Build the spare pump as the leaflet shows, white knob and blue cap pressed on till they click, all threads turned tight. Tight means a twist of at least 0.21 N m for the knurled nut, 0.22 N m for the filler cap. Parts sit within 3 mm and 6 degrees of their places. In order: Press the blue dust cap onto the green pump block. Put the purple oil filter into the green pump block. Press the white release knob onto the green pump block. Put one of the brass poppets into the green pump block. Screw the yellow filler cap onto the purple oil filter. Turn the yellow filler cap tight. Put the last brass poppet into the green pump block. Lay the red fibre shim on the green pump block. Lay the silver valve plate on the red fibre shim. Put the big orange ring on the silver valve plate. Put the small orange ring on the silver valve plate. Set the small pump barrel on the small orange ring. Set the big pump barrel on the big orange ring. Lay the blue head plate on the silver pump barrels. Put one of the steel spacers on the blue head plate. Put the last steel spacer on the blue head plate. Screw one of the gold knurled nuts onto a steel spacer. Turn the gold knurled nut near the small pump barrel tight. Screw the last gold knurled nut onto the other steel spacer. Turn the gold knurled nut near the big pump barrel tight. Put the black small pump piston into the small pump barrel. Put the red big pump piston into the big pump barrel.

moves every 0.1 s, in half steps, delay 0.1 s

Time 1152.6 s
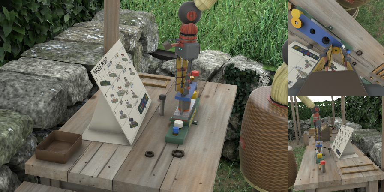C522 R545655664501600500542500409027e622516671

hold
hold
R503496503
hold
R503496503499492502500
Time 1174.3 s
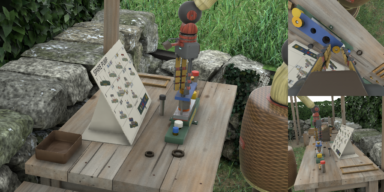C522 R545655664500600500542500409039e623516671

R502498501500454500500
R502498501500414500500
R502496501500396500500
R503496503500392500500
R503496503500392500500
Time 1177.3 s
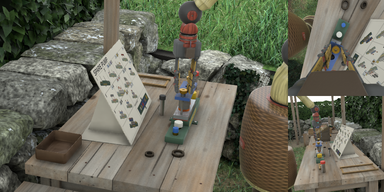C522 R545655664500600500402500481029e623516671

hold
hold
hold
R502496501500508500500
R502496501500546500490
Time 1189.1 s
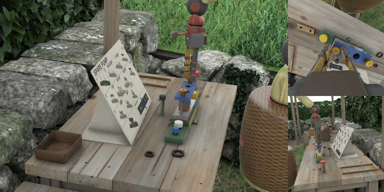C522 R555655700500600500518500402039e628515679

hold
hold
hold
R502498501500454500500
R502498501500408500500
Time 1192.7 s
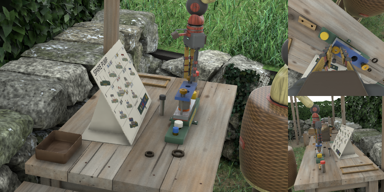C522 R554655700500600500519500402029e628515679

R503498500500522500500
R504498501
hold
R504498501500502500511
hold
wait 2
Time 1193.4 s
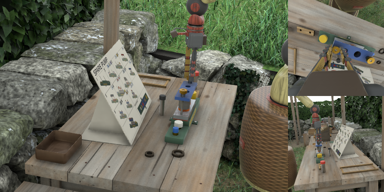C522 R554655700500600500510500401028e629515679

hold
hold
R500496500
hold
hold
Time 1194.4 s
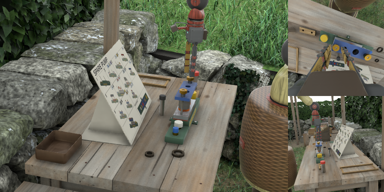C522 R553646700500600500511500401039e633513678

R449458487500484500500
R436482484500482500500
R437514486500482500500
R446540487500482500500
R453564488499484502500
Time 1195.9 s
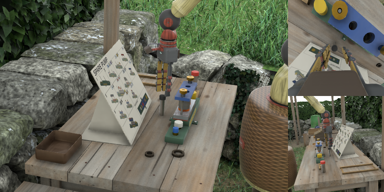C522 R528669694500600500536500407046e601525682

R497522507
R500520503
R503514500
R503510500
R503504500
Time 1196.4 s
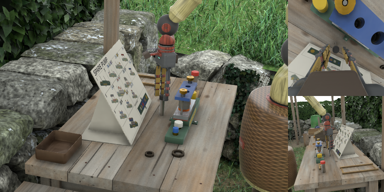C522 R528675695500600500536500407046e597528683

hold
R501496498500498500460
R503496500500498500460
R502498501500500500460
hold
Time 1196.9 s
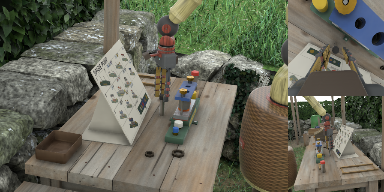C522 R528675695500600500536500407041e597528683

R503496500500500500460
R503496500
hold
hold
hold
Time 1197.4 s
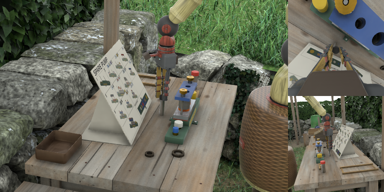C522 R528675695500600500536500407024e597528683

hold
hold
hold
R502472501
R503446500
R506420499500496500500
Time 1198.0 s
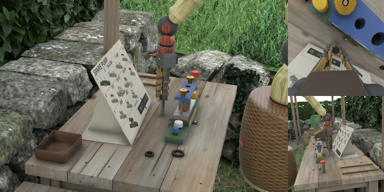C522 R528672695500600500536500407024e601525682

R512406497500490500500
R512396497500486500500
R518398497498484499500
R524406496498476499500
R532416495501464498500
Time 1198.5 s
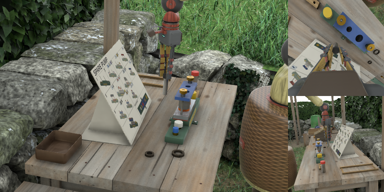C522 R531647694499600500547500412024e618516679

R547432492501448498500
R558444488500436497500
R561454488500436497500
R556462488500440500500
R547482492500446500500
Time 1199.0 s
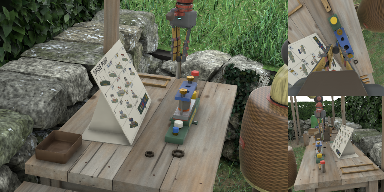C522 R544632691500600500584500446024e637511675

R539504493500456497500
R527524496500470497500
R514530498500482500500
R508520499
hold
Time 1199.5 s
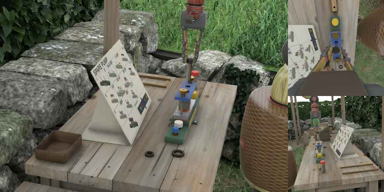C522 R552636690500600500597500474024e639511675

hold
hold
R502502501
R502510501
R502514501
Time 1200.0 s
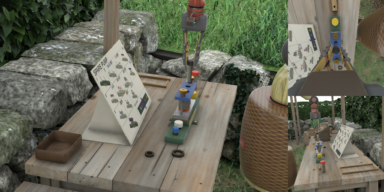C522 R552637690500600500597500474024e639512675

R502512501
R502510501
R504510501
R504510501
R502508501
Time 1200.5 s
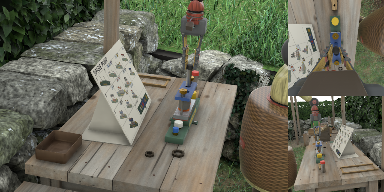C522 R552641690500600500597500474024e637512675

R502506501
R502504501
R503502500
hold
hold
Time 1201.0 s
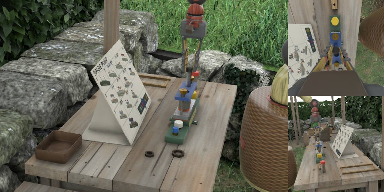C522 R552643690500600500597500474024e636512675

hold
R502508501
R502520501
R502528501
R504532501
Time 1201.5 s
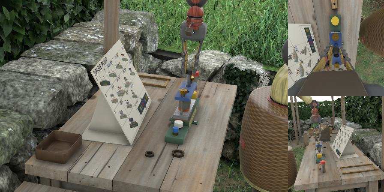C522 R552646690500600500597500474024e633513676

R504536501
R504536501
R504530501
R504524501
R504522501
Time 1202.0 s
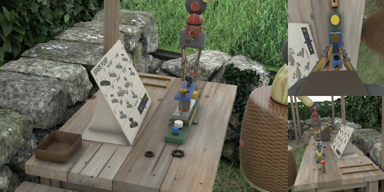C522 R552653690499600500597501474024e629514677

R504522501
R504522501
R504520501
R503516500
hold
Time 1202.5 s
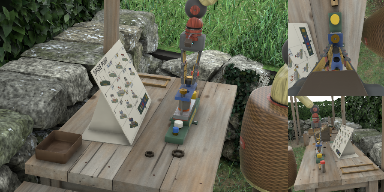C522 R552655690499600500597501474024e627515677

hold
R504506501
R504500501498500499515
hold
hold
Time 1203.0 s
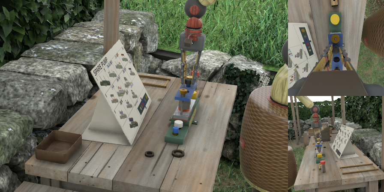C522 R552655690500600500597500474024e627515677

hold
hold
hold
hold
hold
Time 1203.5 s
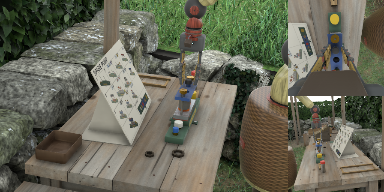C522 R552656690500600500597500474039e627515677

hold
R502496501
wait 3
R503472500
R503444503500500500517
R506430515
R509434530
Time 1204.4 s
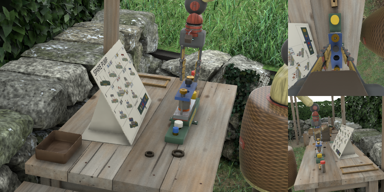C522 R552648691500600500597500474039e634513676

R510452552
R513474567
R516500579501500498500
R517520588
R520530593
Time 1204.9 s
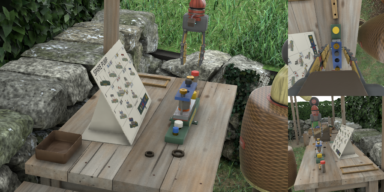C522 R555641707500600499597500474056e635513679

R522534597
R522532597
R522532597
R520532596
R520534596
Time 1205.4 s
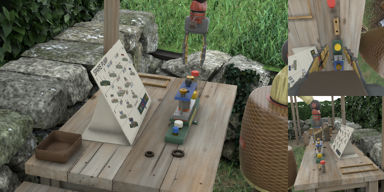C522 R560650733500600499597500474056e627516689

R520534596
R522534597
R520532596
R520532593
R519530582
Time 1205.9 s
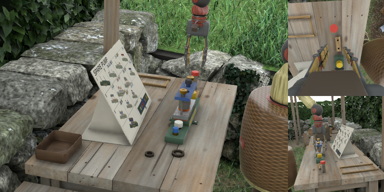C522 R564659759500600499597500474056e619522705

R516530567
R512532543
R507534521
R502522507
hold
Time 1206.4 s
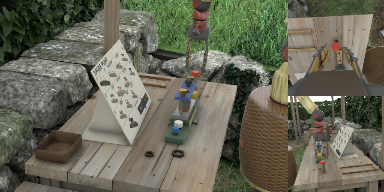C522 R567668773500600499597500474056e616527714

R501496498
hold
hold
hold
R501508498
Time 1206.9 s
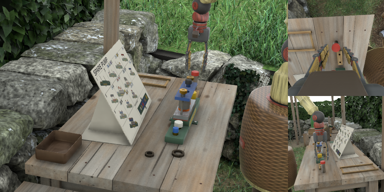C522 R567669773500600500597500474056e616527714

R501516498
R503520500
R503518500
R503516497
R503510497
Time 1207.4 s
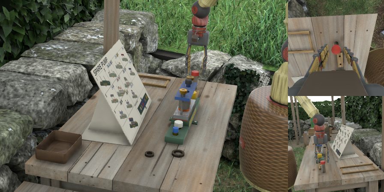C522 R567674773500600500597500474056e614530717

hold
hold
R503496497502498501460
R503496497502498501460
R501496498500500500460
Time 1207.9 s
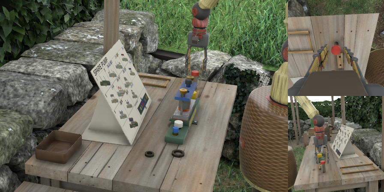C522 R567675773500600500597501475056e614530717

hold
hold
R503498497500500500460
R503496497500500500460
R504496498500500500462
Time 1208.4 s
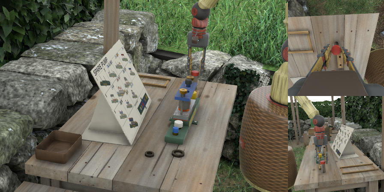C522 R567675773500600500597500474035e613530717

R503496500
hold
hold
hold
hold
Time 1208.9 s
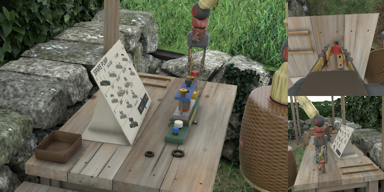C522 R567675773500600500597500474034e613530717

hold
R503494497
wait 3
R501472496
R501450493
R497440475
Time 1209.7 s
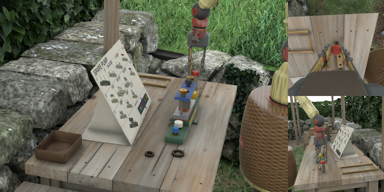C522 R567672772500600500597500474034e615527714

R495440452
R488438432
R484436415
R483438407
R483438407
